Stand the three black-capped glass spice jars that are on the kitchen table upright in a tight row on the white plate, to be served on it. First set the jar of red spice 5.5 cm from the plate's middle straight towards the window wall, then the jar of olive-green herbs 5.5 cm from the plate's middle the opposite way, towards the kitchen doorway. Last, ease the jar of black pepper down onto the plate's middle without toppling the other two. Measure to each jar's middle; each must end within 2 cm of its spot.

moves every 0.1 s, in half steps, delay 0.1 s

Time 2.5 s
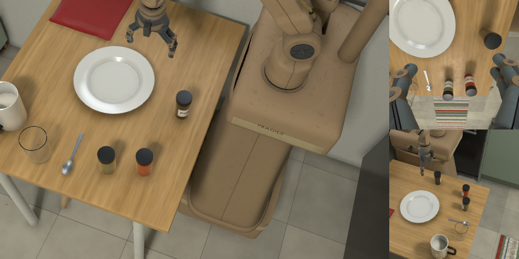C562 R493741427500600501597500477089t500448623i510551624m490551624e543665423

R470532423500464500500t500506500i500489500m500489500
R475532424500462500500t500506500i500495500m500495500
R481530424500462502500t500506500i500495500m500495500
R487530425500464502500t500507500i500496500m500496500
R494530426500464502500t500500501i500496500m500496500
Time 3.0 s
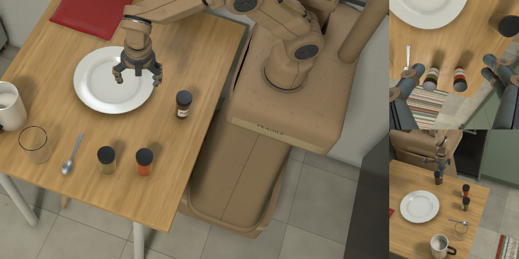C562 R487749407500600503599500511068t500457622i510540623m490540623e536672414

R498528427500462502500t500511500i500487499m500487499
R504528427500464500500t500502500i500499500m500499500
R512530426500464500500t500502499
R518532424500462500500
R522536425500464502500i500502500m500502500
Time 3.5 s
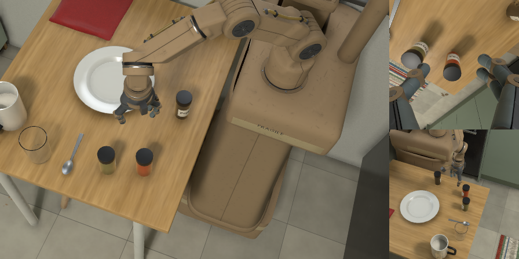C562 R488757387499600504590499544059t500462622i510535623m490535623e534678403

R522542425500466502500
R518542441498474500500
R509538465498482500500
R503526485498490500500
hold
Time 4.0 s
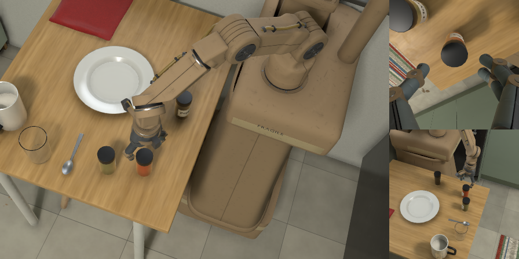C562 R493768372497600504576500565060t500462622i510536623m490536623e534684394

R500500498500498500500
hold
R500500500
R500508500
R498522500
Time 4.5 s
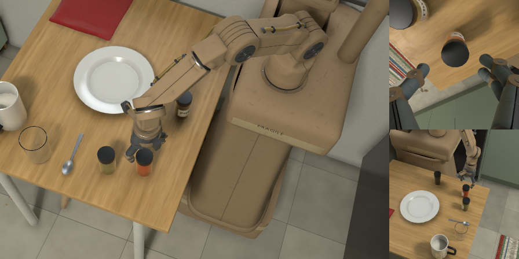C562 R493768372497600504575500566060t500462622i510536623m490536623e534684393

R498536500
R500546500
R500544500
R500534500
R500520500
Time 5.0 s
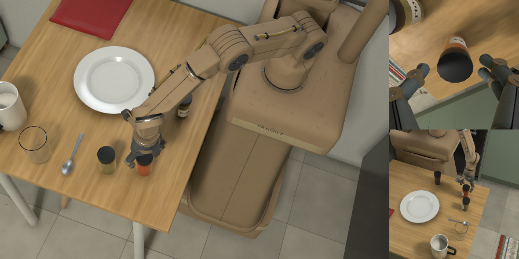C562 R493779372497600504575500566060t500462622i510536623m490536623e532690392

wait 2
Rt500501500i500499500m500499500
Rt500506500i500494500m500494500
Rt500512500i500488500m500488500
Rt500512500i500488500m500488500
Rt500501500i500499500m500499500
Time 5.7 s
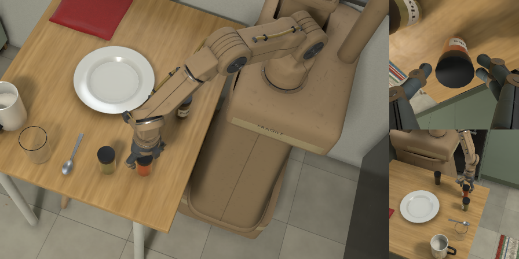C562 R493780372497600504575500566050t500467622i510531623m490531623e531692392

Rt500507499i500495499m500495499
Rt500514496i500489497m500489497
Rt500522493i500483496m500483496
hold
R498490500t500520493i500484496m500483496
R498476502
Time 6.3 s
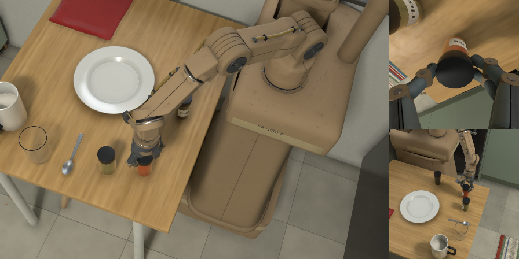C562 R493780372497600504575500566036t500475622i510525623m490525623e531692392

R495458515
R491442535500496500500
R486444556500490500500
R481458578500484500500
R477474591500480500500
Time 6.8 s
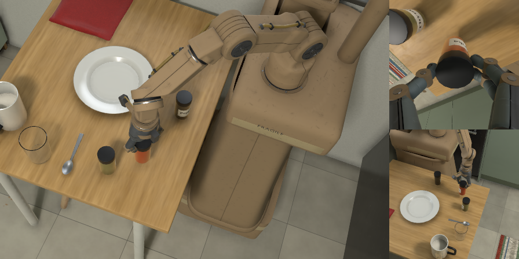C562 R491769379496600503573500568036t500475622i510525623m490525623e533683397

R476488595502478500500
R474496596502476500500
R474500596502476500500
R474500596502474500500
R475500598502474502500
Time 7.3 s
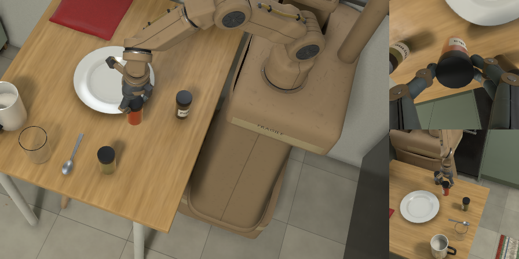C562 R485765405496600502557501582036t500475621i510525623m490525623e531679411

R475502598502474502500
R474502596502474500500
R474502596502476500500
R474504596502476502500
R475508592502478502500
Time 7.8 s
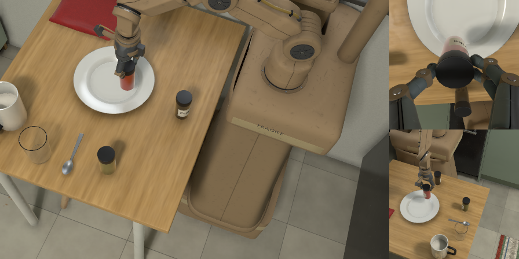C562 R478765431496600501536501593036t500475621i510525623m490525623e527684425

R478516585502482502500
R484522565502486502500
R490526539502490500500
R494520518502494500500
hold
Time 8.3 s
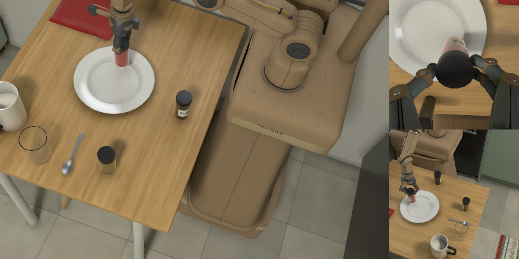C562 R473770451495600501521500598036t500475621i510525623m490525623e524697436

hold
hold
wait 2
R499500496
hold
R499498496
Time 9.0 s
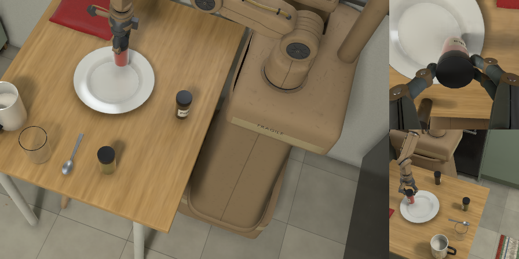C562 R473771452495600501521500598036t500475621i510525623m490525623e524698436

hold
hold
R502500498
R502510498
R499520496
R499528496
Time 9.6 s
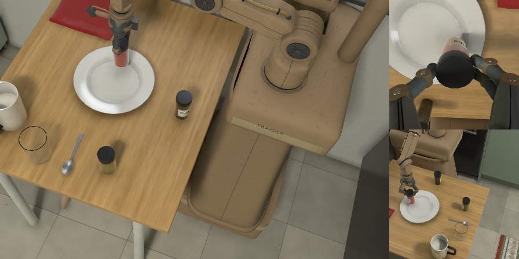C562 R473772452495600501520500598036t500475621i510525623m490525623e524698436

R499530496
R500524498
R500516498
hold
hold
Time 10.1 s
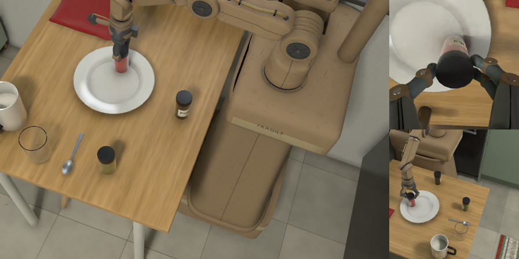C562 R473779451495600501521500598036t500475621i510525623m490525623e523703436

Rt500515496i500488497m500487497
Rt500505499i500496499m500496499
Rt500499500i500501500m500501500
Rt500499500i500501500
Rt500499500i500502500m500502500
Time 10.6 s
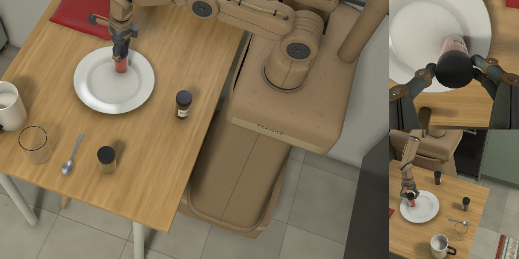C562 R473779451495600501521500598039t500473622i510526623m490526623e523703436

Rt500498500i500502500m500502500
Rt500495500i500506500m500506500
Rt500494500
Rt500496500
hold
hold
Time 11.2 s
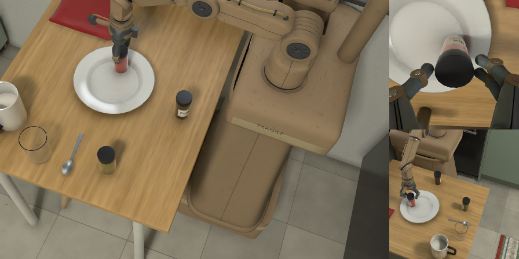C562 R473779451495600501521500598051t500467622i510532623m490532623e523703436

hold
R500486498t500496500i500504500m500504500
R501468496
R500446484500496502500
R499434467500492502500m500502500
R499444441501486504500
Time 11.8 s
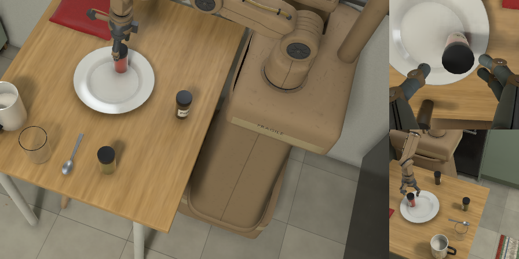C562 R473771449494600501519500598058t500463622i510536623m490536623e524698435

R498462416499478504500
R497482404499474506500
R496494400499472506500
R498500400499472506500
R498500400497470507500
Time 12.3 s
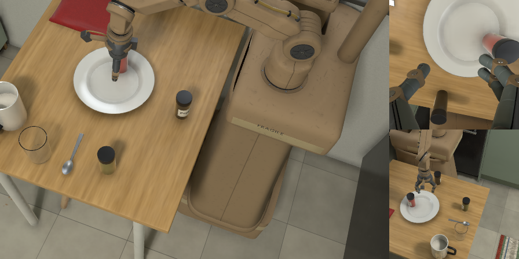C562 R472763426489599500497500600059t500463622i510536623m490536623e526685424

R496500400498468509500
R496500400498468509500
R496500400495470507500
R496500400495470507500
R494502401495470507500
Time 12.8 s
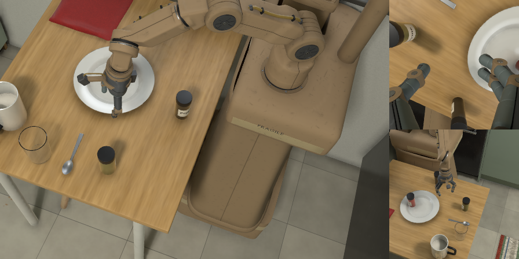C562 R471763399483598494468500595059t500463622i510536623m490536623e528684412

R494502401495472507500
R496508407495476505500
R496516417497480505500
R496522444497484503500
R497524470497490503500
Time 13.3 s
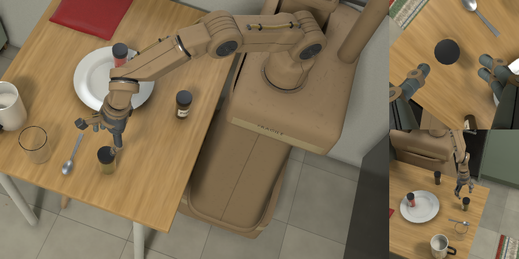C562 R470766375479597488448499585059t500463622i510536623m490536623e528690400

R497516488
hold
hold
hold
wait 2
R500502502
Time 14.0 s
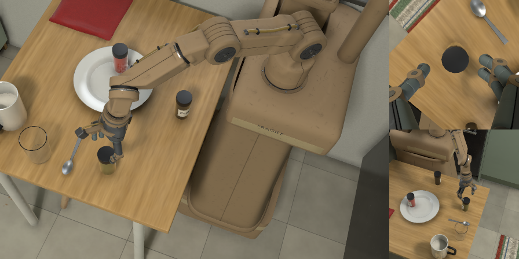C562 R470768372479597486445500584059t500463622i510536623m490536623e527693399

hold
hold
hold
R500512498
R500528498502498498500
R498540498
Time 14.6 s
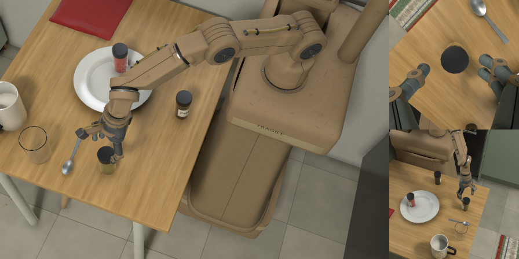C562 R470770373479597486445500584059t500463622i510536623m490536623e527693399

R498548498
R500542498
R500528498
R500514500
R500504500
